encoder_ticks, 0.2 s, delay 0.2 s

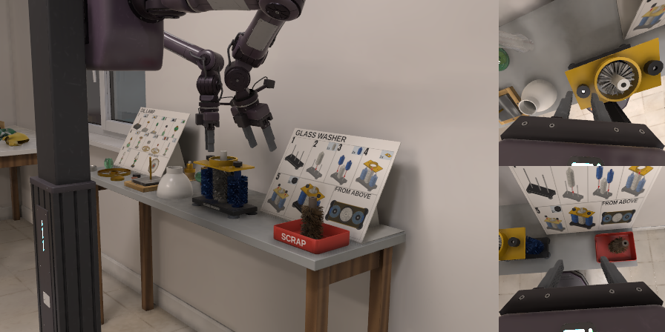R joints 88 72 -121 137 -49 -45 -41, 367 -230 996, 43 0 -90, 1 -100 0, 71. L joints 82 33 -109 96 -67 -10 -52, 444 130 937, 0 0 -100, -42 -91 0, 35. Torso joints 876. Base. Camera -641 -1403 1221, 62 76 -18, 77 -63 1
3053,2865,669,3604,1495,1540,1585,71,2975,2421,812,3146,1283,1935,1454,35,876,0,0,2048

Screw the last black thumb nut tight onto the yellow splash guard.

3053,2864,669,3604,1494,1539,1586,71,3011,2572,812,3312,1278,1851,1623,50,876,0,0,2048
